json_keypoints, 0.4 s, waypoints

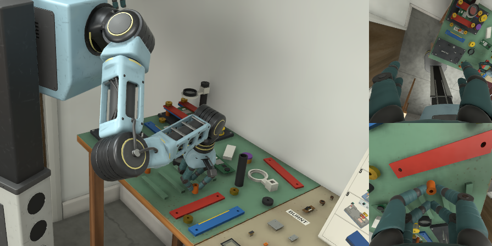R 238 -354 35, 14 17 -98, -79 61 0, 11, tips 19 -12 130, 19 15 131, -19 5 130, -19 -5 130. L 397 107 439, 0 0 -100, 0 -100 0, 112, tips 19 66 131, 19 -66 131, -19 -66 131, -19 66 131. Base. Camera -737 -825 759, 79 42 -45, 50 -86 8
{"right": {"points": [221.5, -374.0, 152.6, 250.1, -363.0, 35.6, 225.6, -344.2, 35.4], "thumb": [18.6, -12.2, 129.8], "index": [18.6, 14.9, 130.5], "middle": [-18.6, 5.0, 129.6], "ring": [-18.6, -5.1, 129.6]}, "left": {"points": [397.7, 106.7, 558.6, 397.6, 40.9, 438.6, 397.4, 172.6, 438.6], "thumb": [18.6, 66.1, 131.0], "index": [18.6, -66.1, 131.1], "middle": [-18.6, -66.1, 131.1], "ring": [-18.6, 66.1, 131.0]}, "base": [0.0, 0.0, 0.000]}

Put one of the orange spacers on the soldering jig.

{"right": {"points": [250.5, -355.5, 245.0, 274.1, -341.1, 127.8, 258.3, -328.7, 127.9], "thumb": [18.6, 4.7, 121.6], "index": [18.6, -11.6, 116.3], "middle": [-18.6, -18.7, 114.6], "ring": [-18.6, 18.6, 114.7]}, "left": {"points": [397.6, 106.8, 558.6, 397.4, 40.9, 438.7, 397.3, 172.6, 438.6]}}
